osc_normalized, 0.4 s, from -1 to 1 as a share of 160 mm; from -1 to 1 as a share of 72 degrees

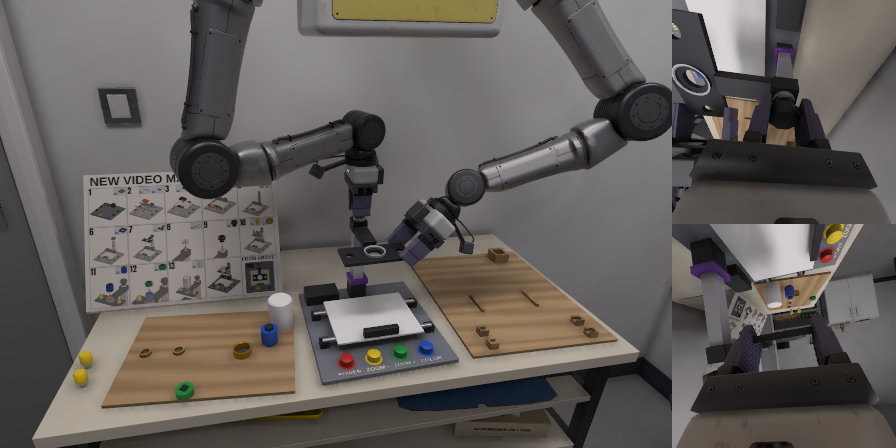R -22 -39 194, 2 71 -71, -100 3 1, 63. L 99 18 245, 1 0 -100, 100 -8 1, 31. Base. Camera -713 288 584, 88 -24 -41, -25 -97 1

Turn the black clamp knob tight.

[0.000, 0.000, 0.000, 0.000, 0.000, 0.000, -0.21, -0.001, 0.000, -0.001, 0.008, 0.003, -0.613, 0.54, 0.000, 0.000, 0.000]
